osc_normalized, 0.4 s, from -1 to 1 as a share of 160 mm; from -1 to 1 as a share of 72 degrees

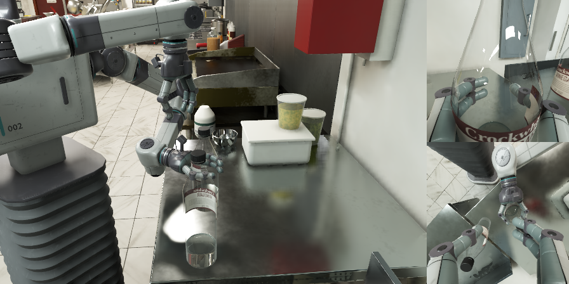R 402 226 356, 0 0 -100, -10 100 0, 50, tips 0 -34 145, 12 33 147, -12 33 147. L 463 301 162, 97 25 -6, 25 -97 0, 36, tips 0 29 143, 12 -24 143, -12 -25 144. Camera 1015 -336 648, -60 68 -42, 75 66 -1

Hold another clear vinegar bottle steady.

[-0.001, -0.002, 0.000, 0.000, 0.000, 0.000, 0.20, 0.000, 0.000, 0.000, 0.000, 0.000, 0.000, 0.000, 0.000, 0.000, -0.128, -0.331, -0.045, 0.000, -0.001, -0.027, 0.67, 0.000, 0.000, 0.000, 0.000, 0.000, 0.000, 0.000, 0.000, 0.000]
